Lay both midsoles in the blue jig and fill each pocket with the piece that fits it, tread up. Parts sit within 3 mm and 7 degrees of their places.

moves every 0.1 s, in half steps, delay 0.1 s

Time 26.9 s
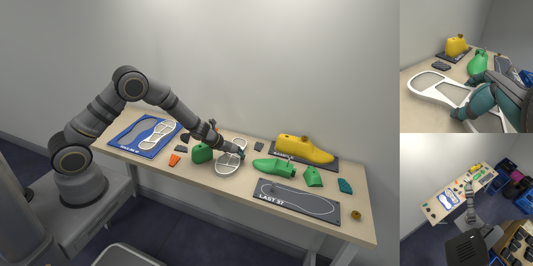C534 R536657445523586546589500455056t513507604i517574605m503577605e450563410

R496446501500496500500
R483414506500486500500
R466396513500472500500
R444400523500452500500
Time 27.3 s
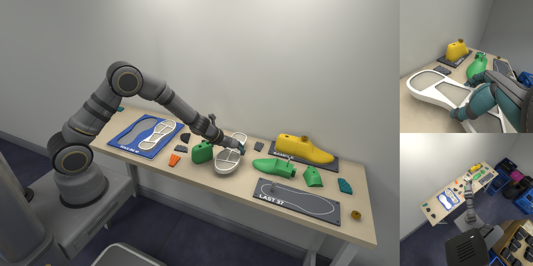C534 R534646446521586547592500460056t513506605i518573605m503576605e444557410

R424414532498436500500
R412436537498424500500
R406450543498418500500
R404462543498414499500
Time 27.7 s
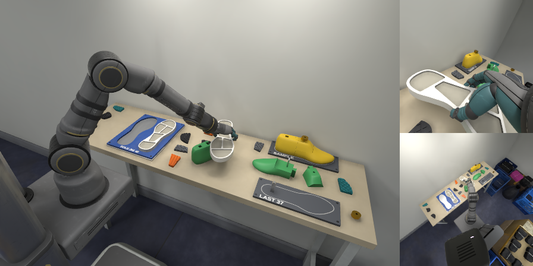C534 R524636450506586551599500489056t513506605i518573605m503576605e440550399

R402468546500414498500
R402474546500414498500
R403480548500414500500
R403486548500414500500
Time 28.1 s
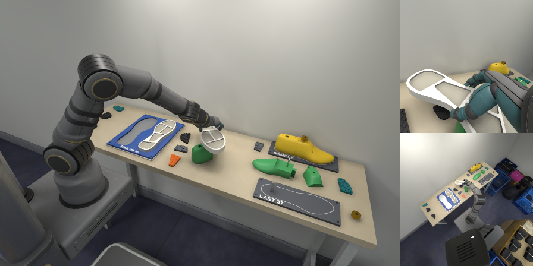C534 R508632457484587547595499533056t513506605i518573605m503576605e441548384

R403490548500414502500
R401492548500414500500
R401494548500414500500
R399494549500416500500
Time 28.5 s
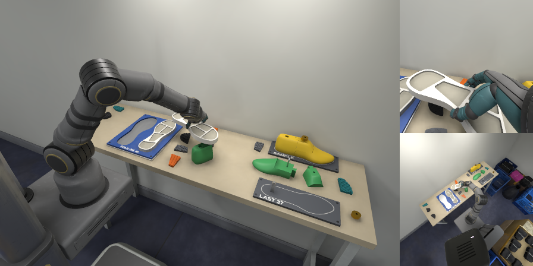C534 R490630465463587533567500575056t513506605i518573605m503576605e444550381

R399496549500416500500
R399498549500416500500
R399500549500416500500
R399502549500416500500
